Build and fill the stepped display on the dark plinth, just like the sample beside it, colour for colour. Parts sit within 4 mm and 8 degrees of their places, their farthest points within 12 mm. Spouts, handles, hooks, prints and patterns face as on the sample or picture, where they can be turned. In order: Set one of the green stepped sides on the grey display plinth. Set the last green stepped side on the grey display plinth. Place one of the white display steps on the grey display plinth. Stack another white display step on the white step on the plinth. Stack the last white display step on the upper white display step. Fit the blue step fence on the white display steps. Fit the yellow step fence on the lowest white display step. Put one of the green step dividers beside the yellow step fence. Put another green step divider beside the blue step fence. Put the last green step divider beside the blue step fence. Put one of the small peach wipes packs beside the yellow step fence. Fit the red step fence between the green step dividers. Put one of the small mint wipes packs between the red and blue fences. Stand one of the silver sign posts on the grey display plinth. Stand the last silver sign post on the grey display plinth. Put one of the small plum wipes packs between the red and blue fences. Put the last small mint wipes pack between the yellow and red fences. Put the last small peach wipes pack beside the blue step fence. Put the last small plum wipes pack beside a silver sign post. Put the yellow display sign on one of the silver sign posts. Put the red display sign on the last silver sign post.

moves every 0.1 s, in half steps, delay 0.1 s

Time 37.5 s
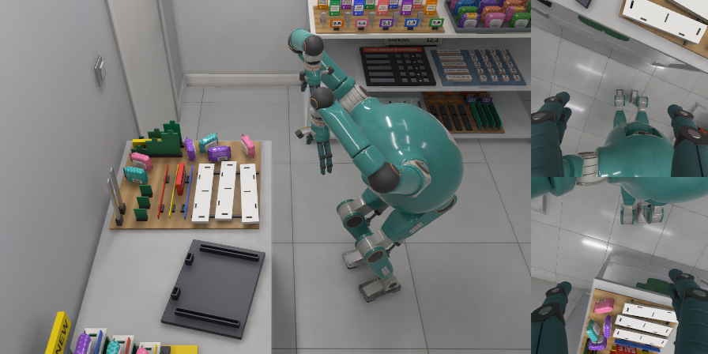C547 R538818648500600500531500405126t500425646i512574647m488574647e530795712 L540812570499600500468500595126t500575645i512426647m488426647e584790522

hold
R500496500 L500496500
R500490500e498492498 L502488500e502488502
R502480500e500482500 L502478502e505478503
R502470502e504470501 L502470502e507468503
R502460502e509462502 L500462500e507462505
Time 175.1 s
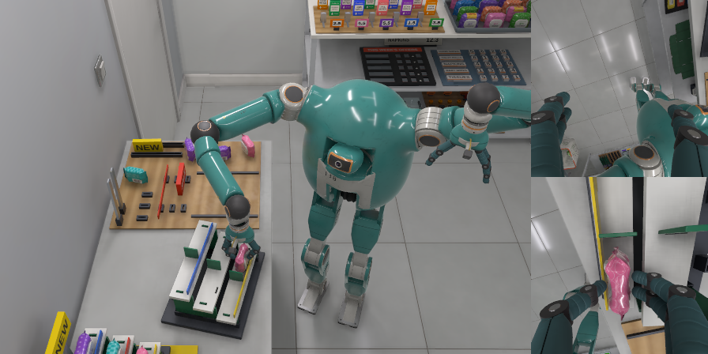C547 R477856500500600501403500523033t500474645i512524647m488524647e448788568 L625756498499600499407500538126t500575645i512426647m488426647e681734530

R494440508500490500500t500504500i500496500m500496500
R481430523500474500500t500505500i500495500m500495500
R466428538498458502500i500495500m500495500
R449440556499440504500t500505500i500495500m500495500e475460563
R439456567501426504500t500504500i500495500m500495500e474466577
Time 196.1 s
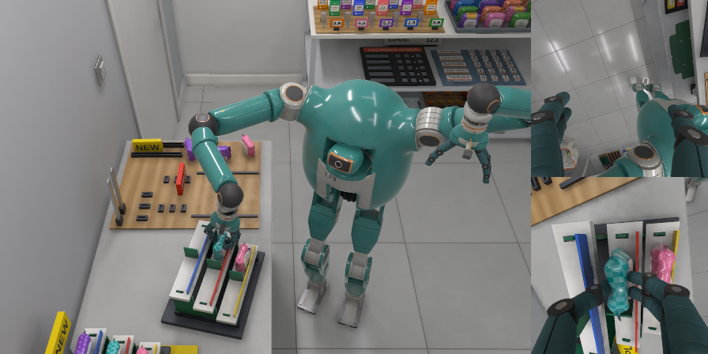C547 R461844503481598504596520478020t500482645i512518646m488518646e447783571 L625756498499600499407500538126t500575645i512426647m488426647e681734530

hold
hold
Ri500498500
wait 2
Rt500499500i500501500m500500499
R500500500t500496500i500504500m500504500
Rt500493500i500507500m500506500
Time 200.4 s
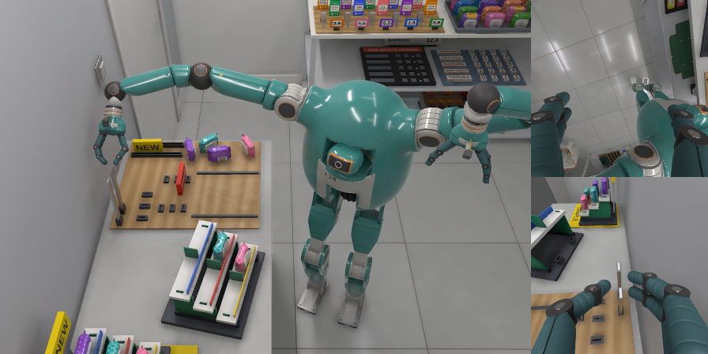C547 R365820571493564424400495504023t500480646i512519647m488519646e441778633 L625756498499600499407500538126t500575645i512426647m488426647e681735530

R498502500
hold
hold
R500508500
R502518500500502500500
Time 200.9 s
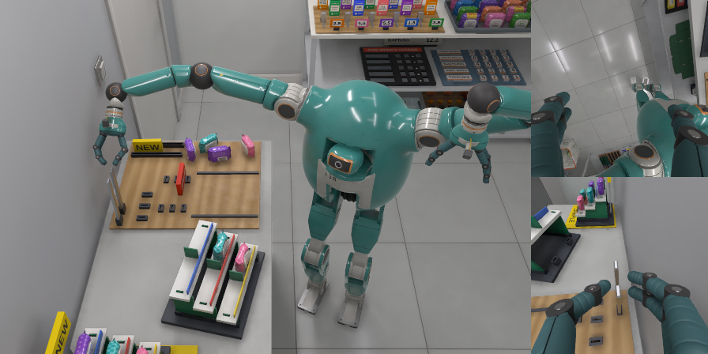C547 R364821572492564423400494506023t500480646i512519647m488519646e442779634 L625756498499600499407500538126t500575645i512426647m488426647e681735530

R502532500
R500544502502502500500
R500548500e497534505
R500546500e498542509
R500536500
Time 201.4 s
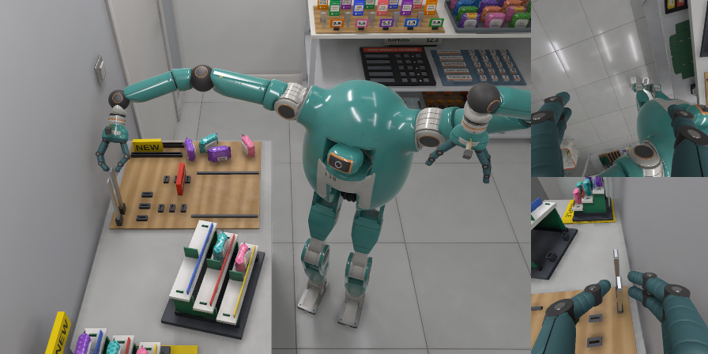C547 R365830572491564424400494507023t500480646i512519647m488519646e442784636 L625756498499600499407500538126t500575645i512426647m488426647e681735530

R500526500t500504500i500496500m500497501
R500510498t500505500i500495500m500496501
R500504500t500505500i500495500m500495500
Rt500505500i500495500m500494500
Rt500505500i500495500m500494500
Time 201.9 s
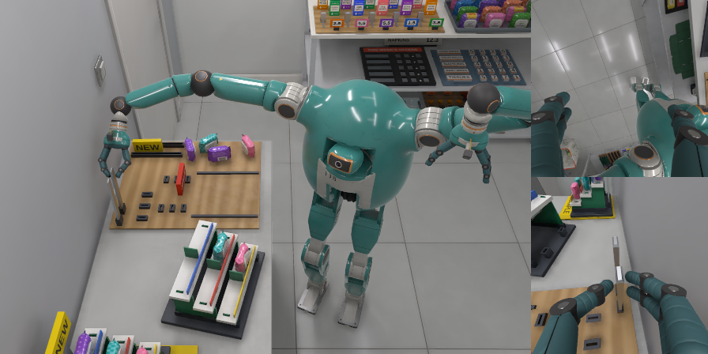C547 R365836572490564424400494508015t500484646i512515647m488516647e441788636 L625756498499600499407500538126t500575645i512426647m488426647e681734530

Rt500505500i500495500m500494500
Rt500505500i500494500m500494500
Rt500501499i500499499m500498499
Rt500506497i500496498m500495498
Rt500511495i500493496m500492496
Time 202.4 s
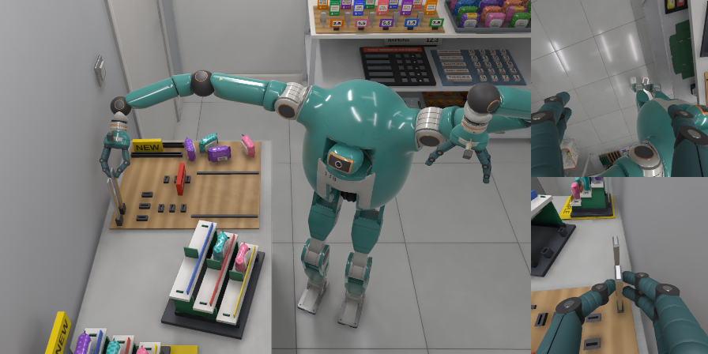C547 R365836572491564424400494508006t500488646i512510647m488510647e441788636 L625756498499600499407500538126t500575645i512426647m488426647e681734530

R500498500t500514494i500490496m500490496
R500488500m500490495
R500476500e500492502
R502458500e502490508
R506446501m500490496e503482516
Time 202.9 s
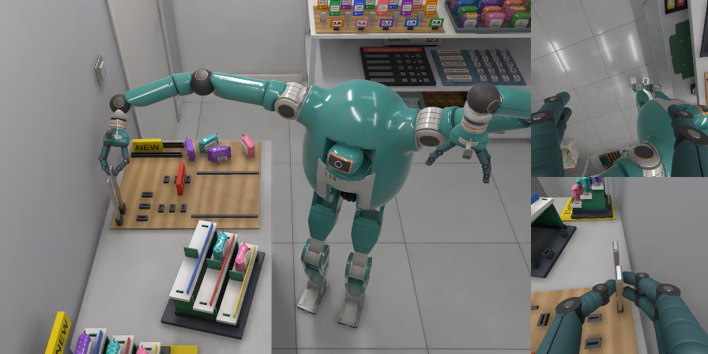C547 R365832572491564424400494508004t500489645i512510646m488510647e441787636 L625756498499600499407500538126t500575645i512426647m488426647e681734530

R518452496e513472522
R527466492500502500500e515466531
R532478489e518476535
R545482472500502498500e519492541
R561486452500504498500e518508545
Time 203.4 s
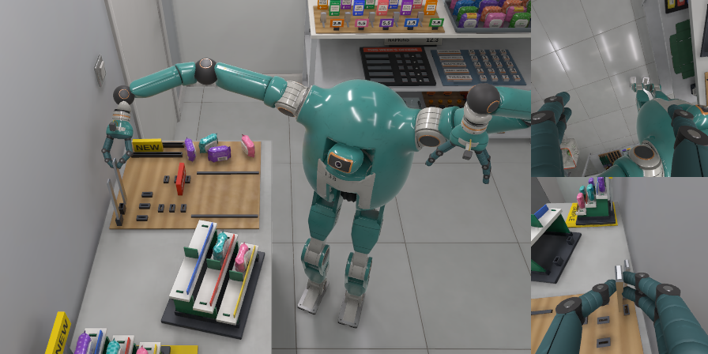C547 R371822569490565424401494509004t500489645i512510647m488510647e445781643 L625756498499600499407500538126t500575645i512426647m488426647e681734530

R569488431498506500500e516500535
R564490412498508500500
R563492396500506500500
R561494388500506500500
R559496388500508500500
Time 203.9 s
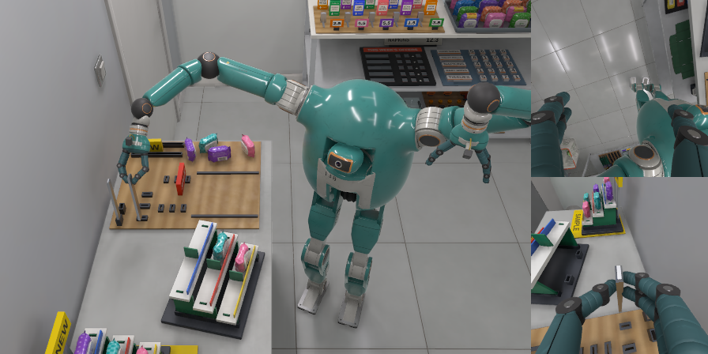C547 R389820546485564425401494515004t500489645i512510647m488510647e447777647 L625756498499600499407500538126t500575645i512426647m488426647e681734530

R557496389500508500500
R558494391500506500500
R559494390500506498500
R559496388498508498500
R559496388498508500500e521444391
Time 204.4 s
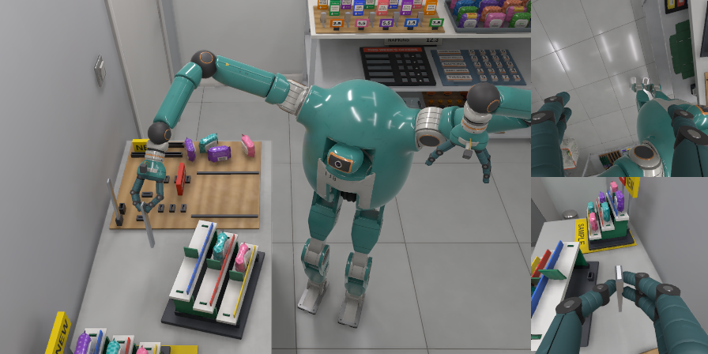C547 R405819515481564426402495521004t500489645i512510647m488510647e446762627 L625756498499600499407500538126t500575645i512426647m488426647e681734530

R558494391500508500500e530450387
R558494391500508500500e543454380
R552500402500506500500e548464387
R542504423498504500500e542478415
R529514446500504500500e518506445
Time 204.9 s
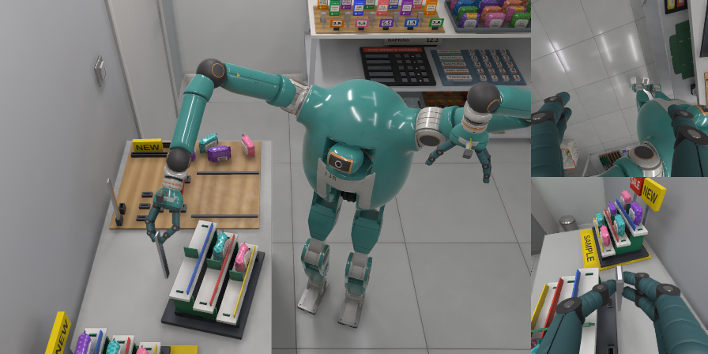C547 R420819486476564427404495527004t500489645i512510647m488510647e455749595 L625756498499600499407500538126t500575645i512426647m488426647e682734531

R515510466e500518473
R505508485498502500500e495516489
R503508495e495510497
hold
hold
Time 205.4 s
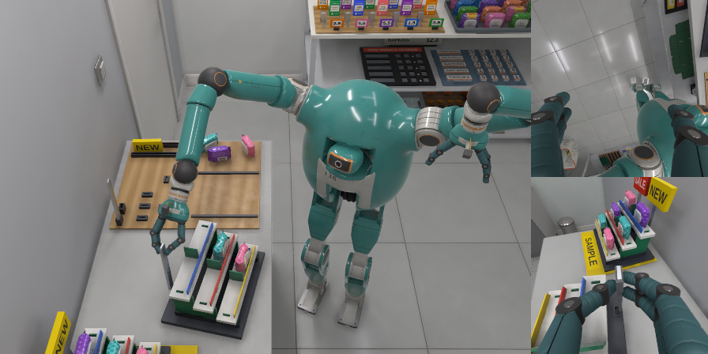C547 R424822480475564427404495528004t500489645i512510647m488510647e457751587 L625756498499600499407500538126t500575645i512426647m488426647e682734531

hold
R502502502500500498500
R505504503499498496500
R505506503
R503510503500498498500
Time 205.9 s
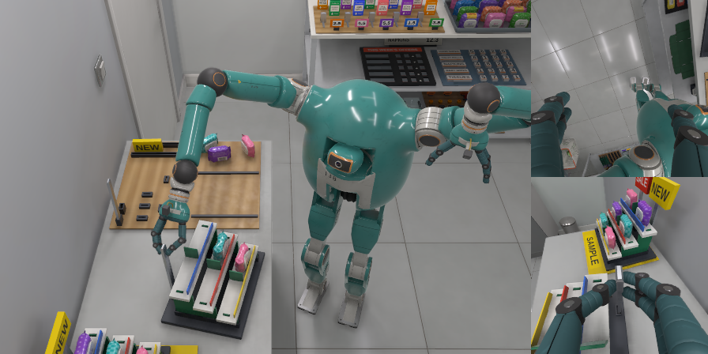C547 R424823480477564427404497528004t500489645i512510647m488510647e456752588 L625756498499600499407500538126t500575645i512426647m488426647e681734530

R502512502
R500512502
R502512500
R500512500
R500512500
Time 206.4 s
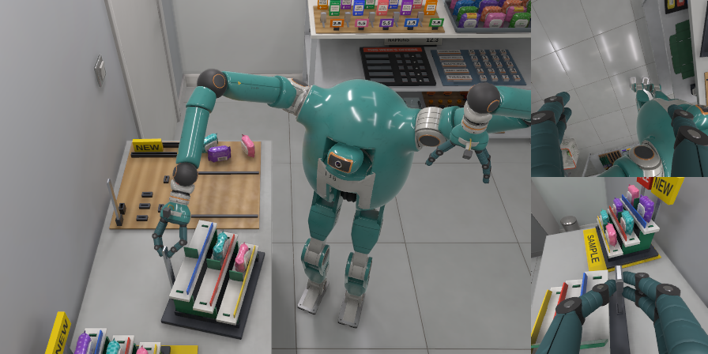C547 R425826481478564426404497527004t500489645i512510647m488510647e456753587 L625756498499600499407500538126t500575645i512426647m488426647e681734530

R500516500e497508497
R500520500e493514497
R498524500e493516497
R500522498e495516495
R500524500e495516495
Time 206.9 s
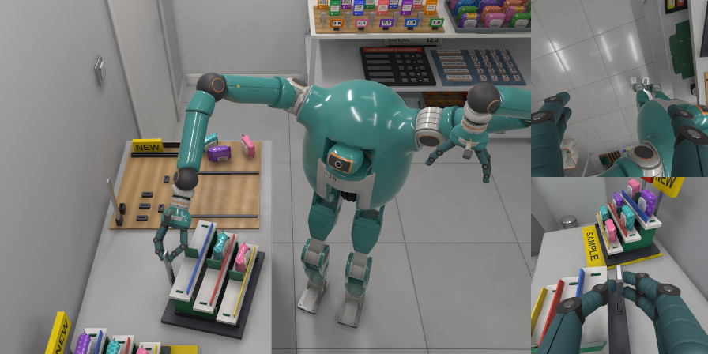C547 R425832481478564426404497527004t500489645i512510647m488510647e455755586 L625756498499600499407500538126t500575645i512426647m488426647e681734530

R500518500
R500512500
hold
hold
hold
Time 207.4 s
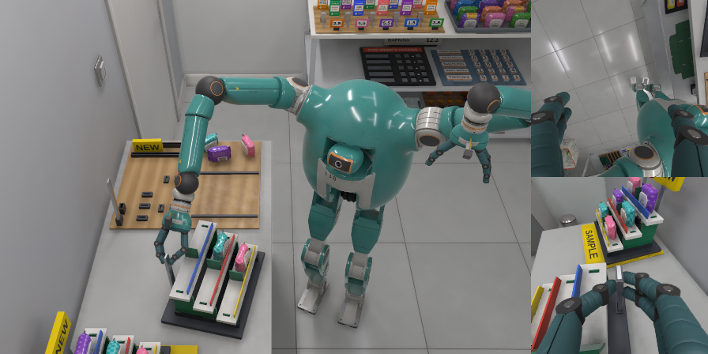C547 R425835480478564426404497527004t500489645i512510647m488510647e454758585 L625756498499600499407500538126t500575645i512426647m488426647e681734531

hold
Rt500506497i500495498m500495498
R498502500t500499500i500499500m500499500
Rt500498500i500502500m500502500
Rt500498500i500503500m500503500
Rt500497500i500504500m500504500
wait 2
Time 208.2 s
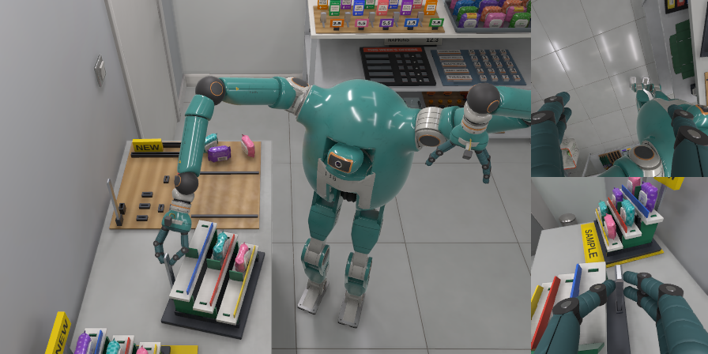C547 R425835481478564427404497527011t500486646i512513647m488513647e454758585 L625756498499600499407500538126t500575645i512426647m488426647e681734530

hold
R502494500
R502484500
R500468500
R500450502e493490524
R494442512t500495500i500505500m500505500e485494542
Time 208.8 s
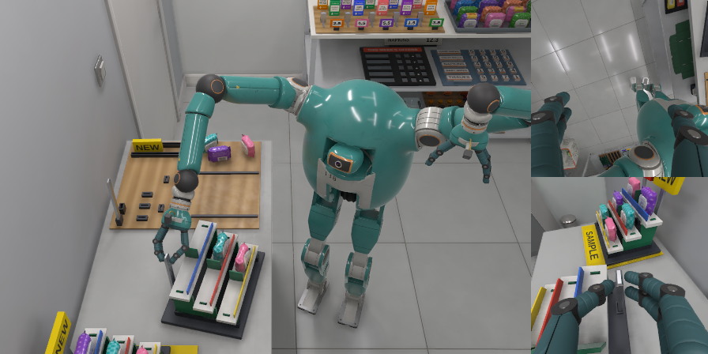C547 R425831480478564426404497527013t500484646i512514647m488514647e455756586 L625756498499600499407500538126t500575645i512426647m488426647e681734530

R481444527
R463458547
R446476571502502502500
R434490589e481504578
R427496596500500502500e485504581
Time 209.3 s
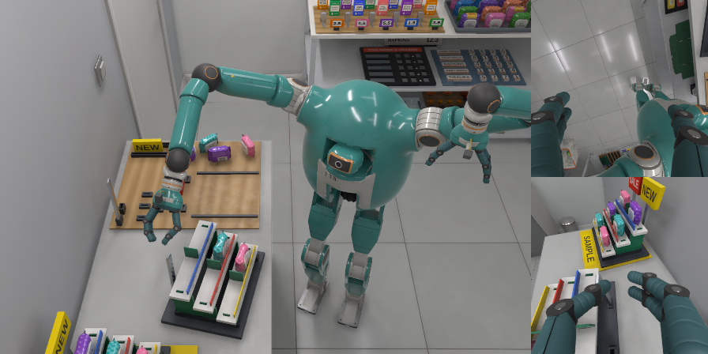C547 R417819491476564427404496528023t500480646i512519647m488519647e449756601 L625756498499600499407500538126t500575645i512426647m488426647e681734530

R424500599500500502500e485516581
R422502599500502502500e485528581
R422500599501502504500e491530578
R424504601e493532569
R424500599
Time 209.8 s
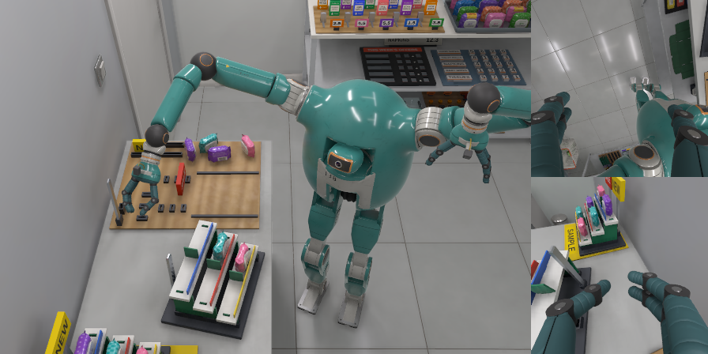C547 R396818518474564428405494529023t500479646i512519647m488519647e446761624 L625756498499600499407500538126t500575645i512426647m488426647e681734530

R424500599500502502500
R424500599501502504500
R424500599
R430504591500502502500
R441510575500502502500e497524515
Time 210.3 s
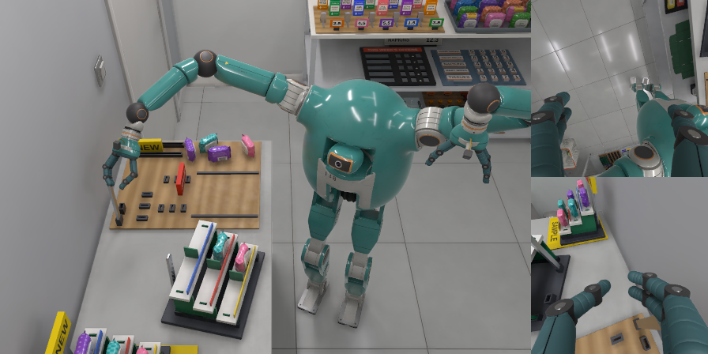C547 R375818546472564428405493530023t500479646i512519647m488519647e446769638 L625756498499600499407500538126t500575645i512426647m488426647e681734530

R457514555e495524507
R476514528500500502500e497516503
R490512512e496508501
Re500502502
R500502500
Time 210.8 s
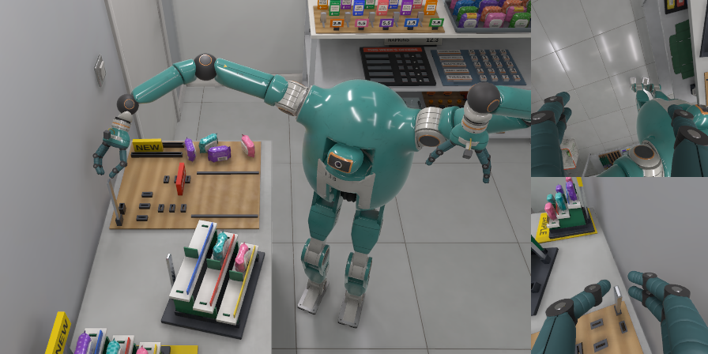C547 R365821558471563428405491531023t500479646i512519647m488519647e445774640 L625755498499600499407500538126t500575645i512426647m488426647e682734530

hold
hold
hold
R500508500
R500518498e496510499
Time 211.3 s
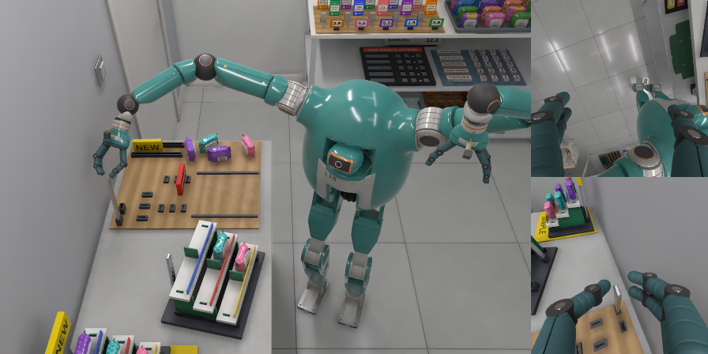C547 R365821558470563429405491531023t500479646i512519647m488519647e445773640 L625756498499600499407500538126t500575645i512426647m488426647e681734530

R499530496500498500500e494522499
R500542498e495532503
R500550500e493542506
R500548500e495546507
R500534498e497538505
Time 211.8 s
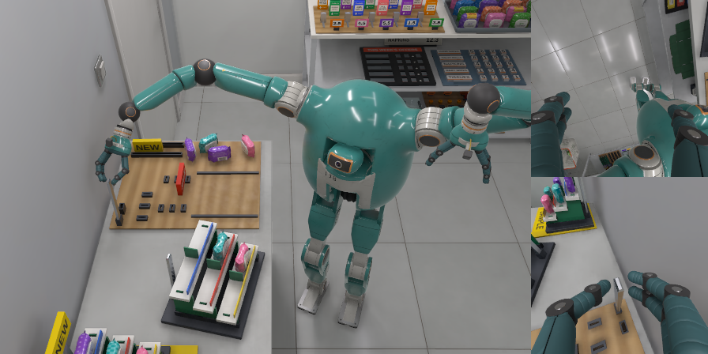C547 R365830558471563428405491530023t500479646i512519647m488519647e443780640 L625756498499600499407500538126t500575645i512426647m488426647e681734530

R500524500t500505500i500495500m500495500e498522502
R500510500i500494500m500494500e500510502
Rt500506500i500494500m500494500
R500500500502500500500t500505500i500494500m500494500
Rt500505500i500494500m500494500
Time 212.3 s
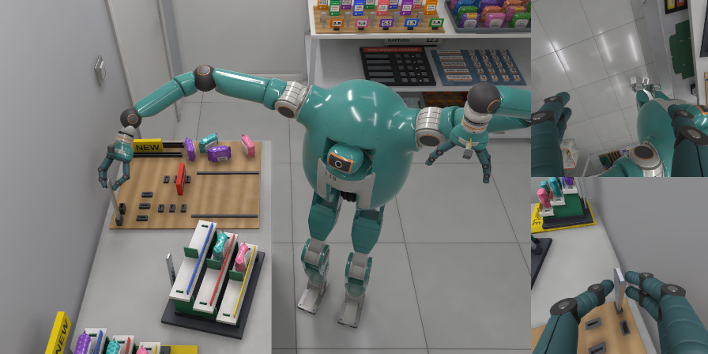C547 R365836558471563428405491530013t500484646i512514647m488514647e443786641 L625756498499600499407500538126t500575645i512426647m488426647e681734530

R500500500t500505500i500494500m500494500
Rt500500499i500494499m500499499
Rt500503498i500498499m500496498
Rt500509496i500495497m500492496
Rt500514495i500493497m500489496
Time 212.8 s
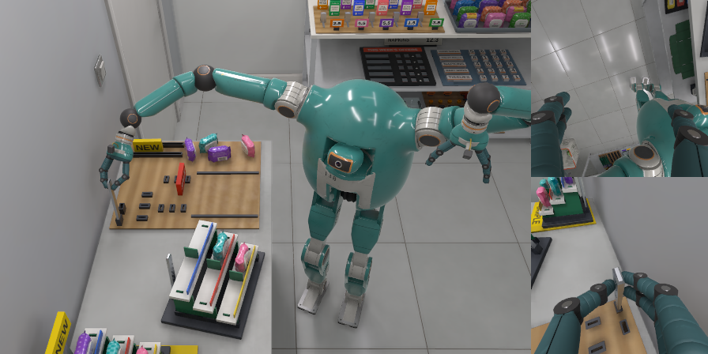C547 R365836558471564429405491530007t500486646i512508647m488511647e443786641 L625756498499600499407500538126t500575645i512426647m488426647e681734530

R500498500t500515494i500491496m500488495
R500490500
R500478500t500513494m500487495
R502460500
R507446496
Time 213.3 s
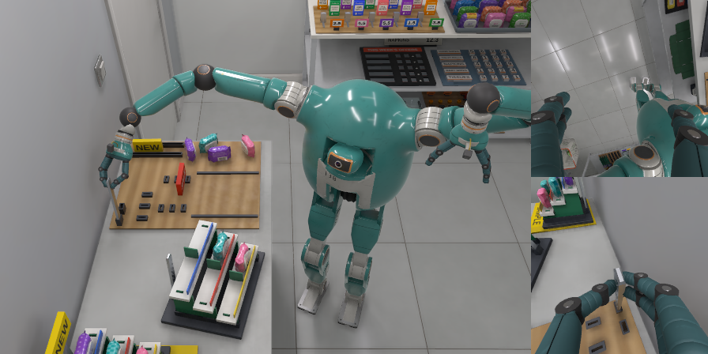C547 R365834558471564429405491530004t500489645i512508647m488511647e443785641 L625756498499600499407500538126t500575645i512426647m488426647e681734530

R522444487e508472510
R541454474500500498500e510478516
R565470459
R584484444
R594492436500500498500
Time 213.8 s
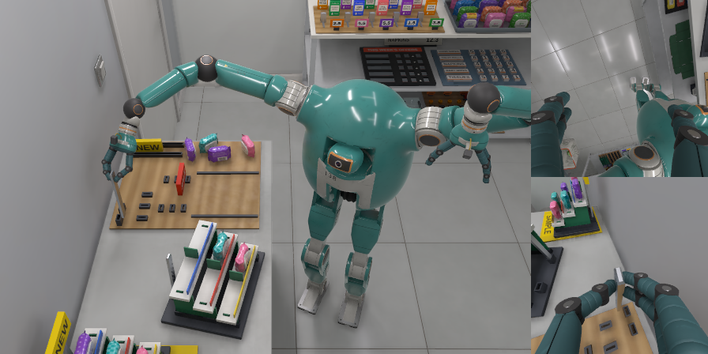C547 R374821552472564429405491530004t500489645i512508647m488510647e445777644 L625756498499600499407500538126t500575645i512426647m488426647e681734531

R598494433
R600496433500500498500
R600496435502500498500
R600496435
R598496433499500496500
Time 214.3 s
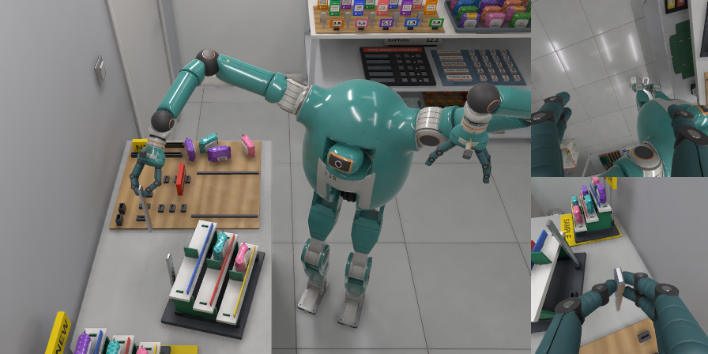C547 R401820534473565429405492530004t500489645i512508647m488510647e447772643 L625756498499600499407500538126t500575645i512426647m488426647e681734531

R598498433
R595500438
R578506448500500498500
R561510460i500490496m500489496
R536514476
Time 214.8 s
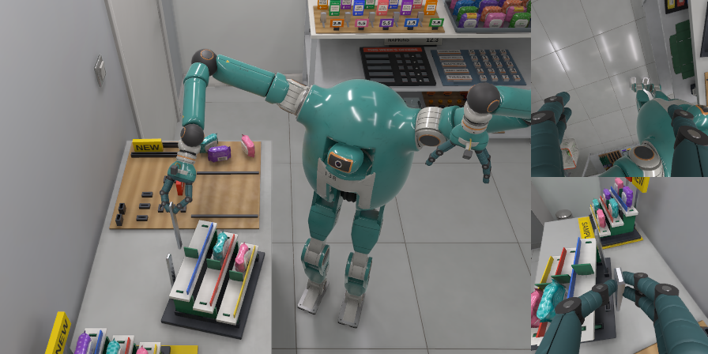C547 R427820517474565429405494529004t500489645i512508647m488510647e446763631 L625756498499600499407500538126t500575645i512426647m488426647e681734531

R516514490
R505508497
hold
hold
R500502500502510500500
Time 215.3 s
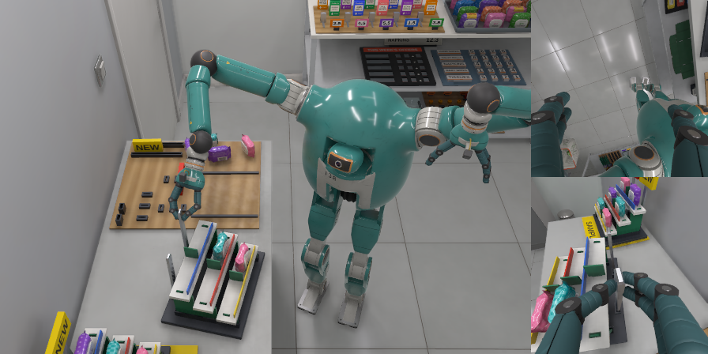C547 R432823513475565428405495529004t500489645i512508647m488510647e446761626 L625756498499600499407500538126t500575645i512426647m488426647e681734531

R502506500502520502500
R503510497500518502500
R502512498498510502500
R500516500500504502500
R500520500
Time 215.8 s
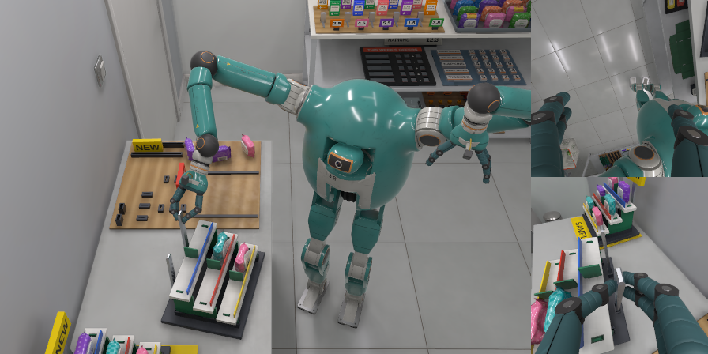C547 R433825513466565432409494540004t500489645i512508647m488510647e446759622 L625756498499600499407500538126t500575645i512426647m488426647e681734531

R500522500
R500524500
R500524500
R500524500
R500518500
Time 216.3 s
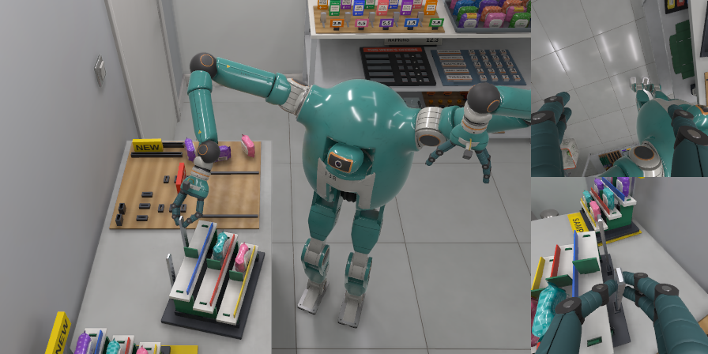C547 R433832513465566433409493540004t500489645i512508647m488510647e446759619 L625756498499600499407500538126t500575645i512426647m488426647e681734531

R500512500
hold
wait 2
R498504500t500510496i500492497m500492497
Rt500503499i500497499m500497499
Rt500499500i500501500m500501500
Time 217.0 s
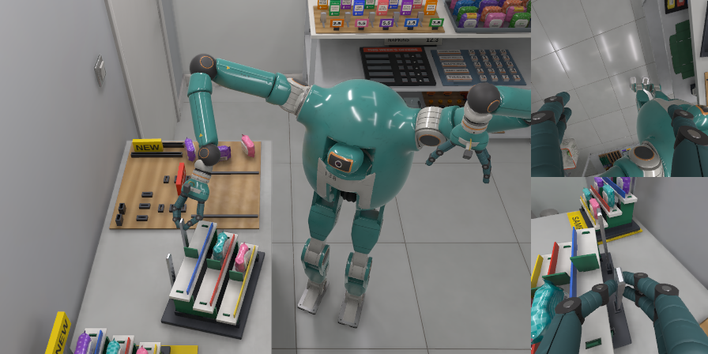C547 R433834513466565433409493540004t500489646i512509647m488510647e446759617 L625756498499600499407500538126t500575645i512426647m488426647e681734531

Rt500498500i500502500m500502500
Rt500497500i500503500m500503500
Rt500496500i500504500m500504500
Rt500493500i500508500m500507500
Rt500496500
hold
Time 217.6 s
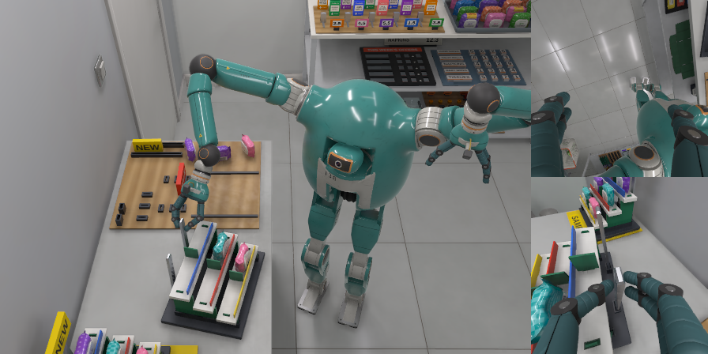C547 R433835513466566433409493540015t500483646i512514647m488515647e446759617 L625756498499600499407500538126t500575645i512426647m488426647e681734531

hold
R500498500
R500490500m500500499
R500480502
R500462502
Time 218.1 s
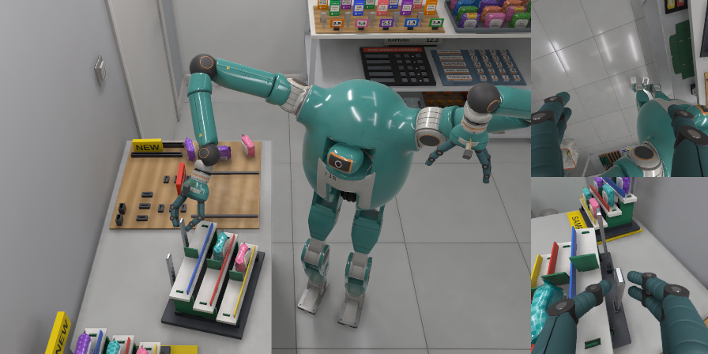C547 R433834513466566433409493540021t500481646i512519647m488519647e446759618 L625756498499600499407500538126t500575645i512426647m488426647e681734531

R502446500
R502438500
R500440502t500496500i500504500m500503501
R500454500t500491500i500509500m500509501
R500472500m500508500
